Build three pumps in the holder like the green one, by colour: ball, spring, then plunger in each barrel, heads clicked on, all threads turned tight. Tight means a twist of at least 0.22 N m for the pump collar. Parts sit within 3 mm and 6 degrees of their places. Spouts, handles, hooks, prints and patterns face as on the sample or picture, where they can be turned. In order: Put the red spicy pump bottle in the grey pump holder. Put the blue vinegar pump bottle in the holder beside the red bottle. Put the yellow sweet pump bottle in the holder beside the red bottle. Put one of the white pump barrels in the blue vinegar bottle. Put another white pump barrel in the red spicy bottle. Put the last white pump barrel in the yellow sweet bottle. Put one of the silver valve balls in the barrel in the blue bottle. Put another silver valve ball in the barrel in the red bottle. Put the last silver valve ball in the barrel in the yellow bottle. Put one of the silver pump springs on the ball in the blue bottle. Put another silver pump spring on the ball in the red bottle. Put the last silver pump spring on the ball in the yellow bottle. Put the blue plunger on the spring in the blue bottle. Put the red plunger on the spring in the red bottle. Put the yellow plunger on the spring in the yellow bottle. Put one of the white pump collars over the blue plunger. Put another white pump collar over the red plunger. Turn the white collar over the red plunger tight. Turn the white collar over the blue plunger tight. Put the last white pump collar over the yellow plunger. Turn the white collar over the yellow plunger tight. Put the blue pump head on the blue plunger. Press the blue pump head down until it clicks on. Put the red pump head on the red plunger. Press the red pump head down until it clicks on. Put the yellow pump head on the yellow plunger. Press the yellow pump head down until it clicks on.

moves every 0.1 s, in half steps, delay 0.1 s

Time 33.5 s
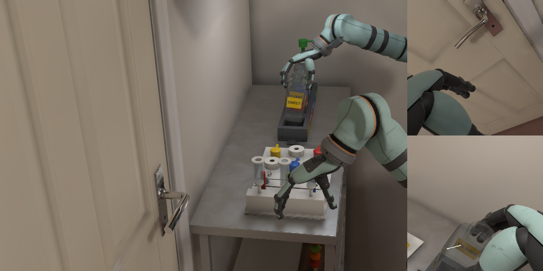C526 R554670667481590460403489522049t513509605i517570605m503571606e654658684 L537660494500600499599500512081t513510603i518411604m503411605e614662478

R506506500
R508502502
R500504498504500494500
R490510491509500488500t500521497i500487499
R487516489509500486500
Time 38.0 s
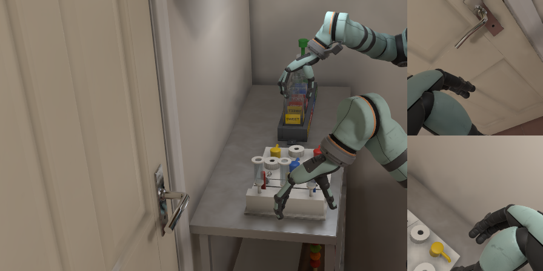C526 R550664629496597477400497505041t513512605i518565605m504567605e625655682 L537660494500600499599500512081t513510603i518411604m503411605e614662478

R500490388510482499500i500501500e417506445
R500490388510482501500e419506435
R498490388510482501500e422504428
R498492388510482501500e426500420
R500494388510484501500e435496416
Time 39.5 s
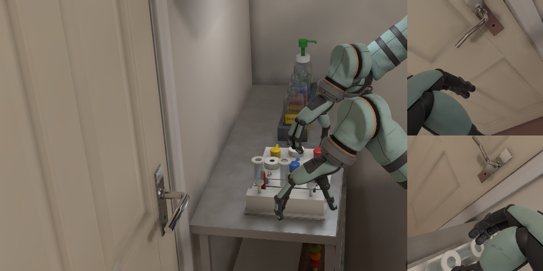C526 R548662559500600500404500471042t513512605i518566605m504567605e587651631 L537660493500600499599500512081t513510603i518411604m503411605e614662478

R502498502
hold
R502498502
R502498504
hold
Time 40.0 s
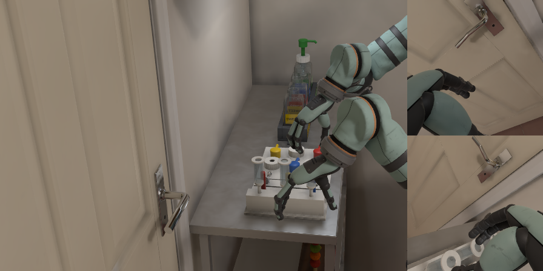C526 R548662559500600500404500471042t513512605i518566605m504567605e587651631 L537660493500600500599500512081t513510603i518411604m503411605e614662478

hold
hold
Re485480513
Re460442534
Re448412543
Re450398537
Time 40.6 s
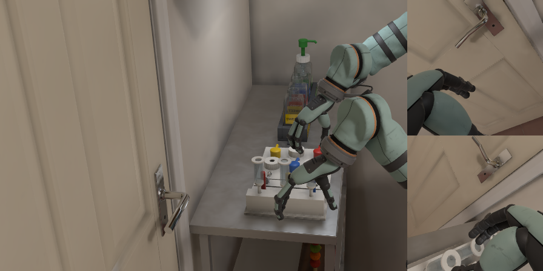C526 R548662559500600500404500471042t513512605i518566605m504567605e580640637 L537660493500600500599500512081t513510603i518411604m503411605e614662478

R502496502e456392528
Re463390516
Re472390506
Re482410499
hold
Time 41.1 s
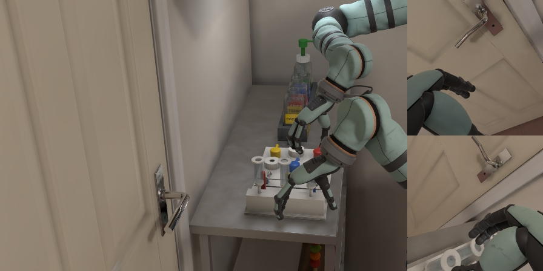C526 R548662559499600500404499471042t513512605i518566605m504567605e571611641 L537660493500600499599500512081t513510603i518411604m503411605e614662478

hold
R502496504
hold
R502500502
R504516500
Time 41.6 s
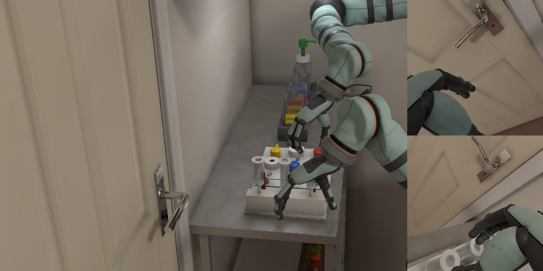C526 R548662559500600500404500471042t513512605i518566605m504567605e571610641 L537660493500600499599500512081t513510603i518411604m503411605e614662478

R504536500
R502542502
R502536502
R502520502
hold
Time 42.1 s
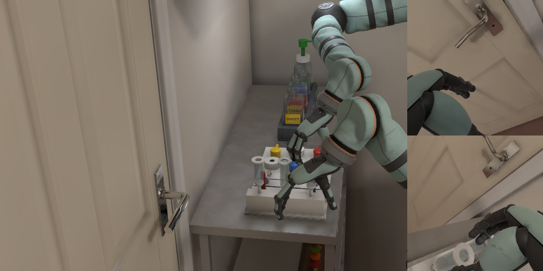C526 R548672559500600500404500471042t513512605i518566605m504567605e572617641 L537660493500600499599500512081t513510603i518411604m503411605e614662478

hold
Rt500502500i500498500m500498500
Rt500507500i500493500m500492500
Rt500512500i500488500m500488500
Rt500504500i500496500m500496500
Rt500505499i500497499m500499499
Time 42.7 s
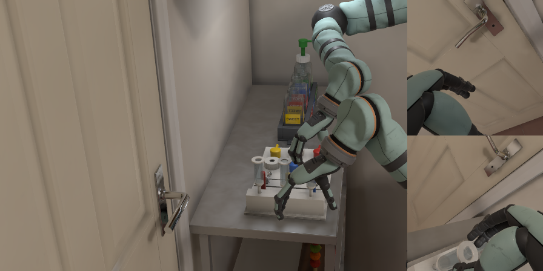C526 R548672559500600500404500471027t513519605i518558606m503558606e572617641 L537660493500600499599500512081t513510603i518411604m503411605e614662478

hold
Rt500505499i500496499m500497499
hold
hold
Rm500498500
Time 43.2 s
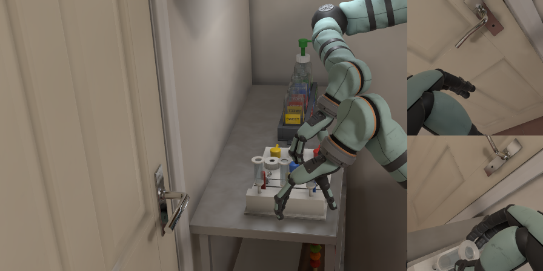C526 R548672559500600500404500471026t513520605i518557605m503558605e572617641 L537660493500600499599500512081t513510603i518411604m503411605e614662478

hold
hold
R504478502
R504456502
R502442502
R498434504
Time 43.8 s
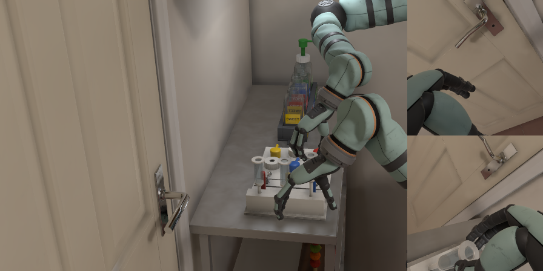C526 R548664559500600500404500470026t513520605i518557605m503558605e571612641 L537660493500600499599500512081t513510603i518411604m503411605e614662478

R491434522500504500500
R483438545500506500500
R482444573500506500500
R489452592500508500500
R494460602500510500500
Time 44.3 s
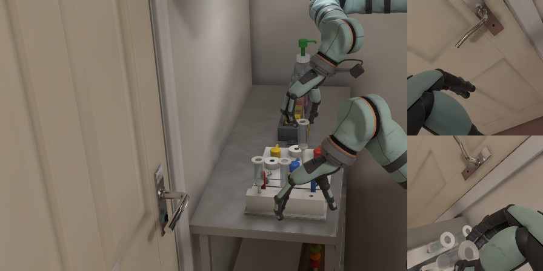C526 R544648574500600500403500476026t513520605i518557605m503558605e574601655 L537660493500600500599500512081t513510603i518411604m503411605e614662478

R498466604502510500500
R502472604502510500500
R502476604500510498500
R504478604500512498500
R506480605502512500500
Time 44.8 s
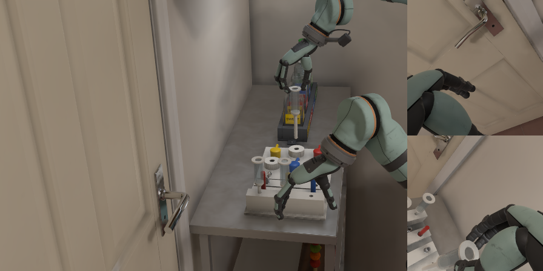C526 R544641603500600499401500485026t513520605i518557605m503558605e588595679 L537660493500600500599500512081t513510603i518411604m503411605e614662478

R506482605502510500500
R506482605500512500500
R508482605500512500500
R510484605502512498500
R510486605502512498500
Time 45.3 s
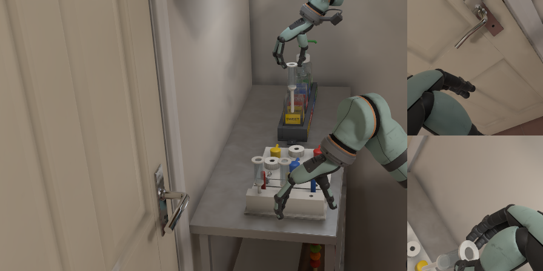C526 R546637635500600500400500497026t513520605i518557605m503558605e611589695 L537660494500600499599500512081t513510603i518411604m503411605e614662478

R510486603500512500500
R510486603500512500500
R512488603502512500500
R514490603502510500500
R514490603500510500500
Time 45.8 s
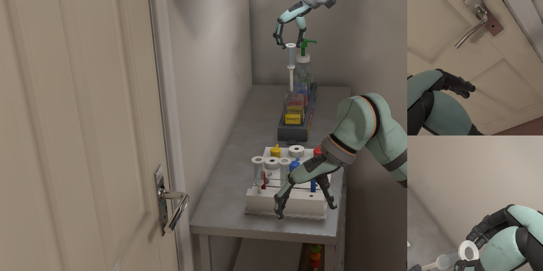C526 R549634662500600500400500507026t513520605i518557605m503558605e634581701 L537660494500600499599500512081t513510603i518411604m503411605e614662478

R516490603500512500500
R516492603502512500500
R518494603502510500500
R520494603502510500500
R524496600502508500500t501505499i499498500
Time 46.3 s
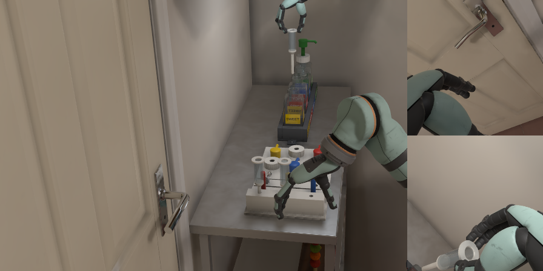C526 R554633694500600500402500518026t513520605i518557605m503558605e648574699 L537660494500600499599500512081t513510603i518411604m503411605e614662478

R529500596500508500500e528496498
R532504578500508500500
R533506550502506500500
R523504523
hold
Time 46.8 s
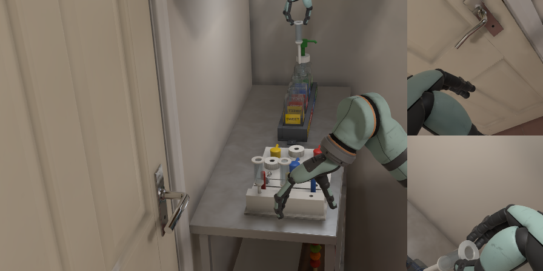C526 R560635709500600500403500522026t513520604i517558605m503558605e654573698 L537660494500600499599500512081t513510603i518411604m503411605e614662478

R502496498
hold
R502498498
R504516498
R506542498498500500500
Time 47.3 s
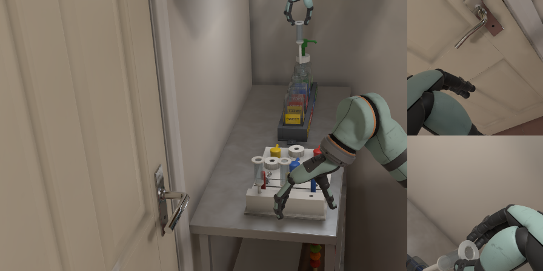C526 R561638709500600500403500523026t513520604i517558605m503558605e654573698 L537660494500600499599500512081t513510603i518411604m503411605e614662478

R504564498
R502576498
R502572496
R502560496
R502558498
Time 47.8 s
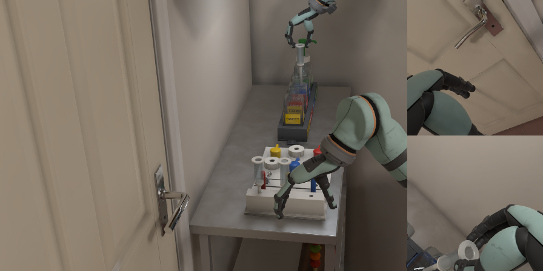C526 R561656709500600499403500522026t513520604i517558605m503558605e648576700 L537660494500600499599500512081t513510603i518411604m503411605e614662478

R502564498
R502556498t499504499
R502540498
R504520498
hold
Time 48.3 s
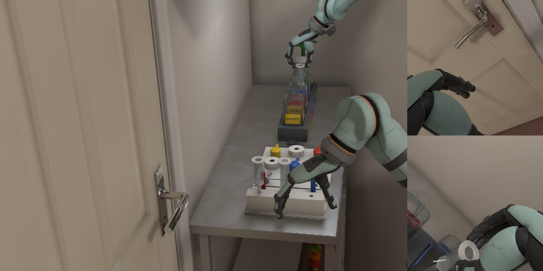C526 R561670709500600499403500522026t513520604i517558605m503558605e642581702 L537660494500600499599500512081t513510603i518411604m503411605e614662478

R502498498
hold
hold
Rt500501500i500499500m500499500
Rt500499500i500501500m500501500
Rt500499500
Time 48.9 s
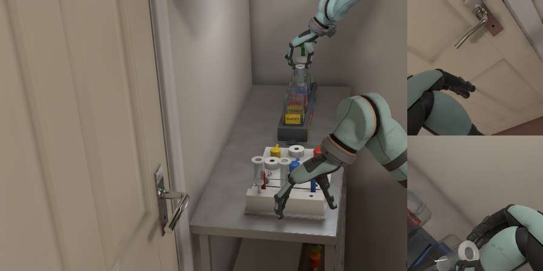C526 R561670709500600499403500522028t512519604i517559606m503559606e642581702 L537660494500600499599500512081t513510603i518411604m503411605e614662478

Rt500498500i500502500m500502500
Rt500498500i500503500m500503500
Rt500495500i500505500m500505500
hold
Rt500498500
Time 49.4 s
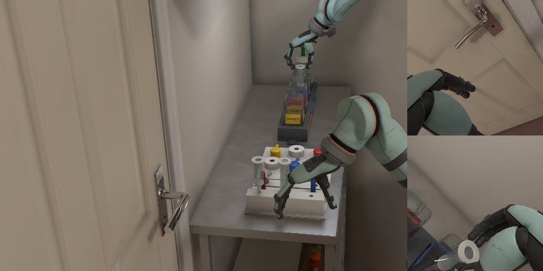C526 R561670709500600499403500523036t512515604i517564606m503564606e642581702 L537660494500600499599500512081t513510603i518411604m503411605e614662478

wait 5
R502494496
hold
hold
R502474494t500499500i501501500m500501500
R501454484t500498500i501502500m500502500
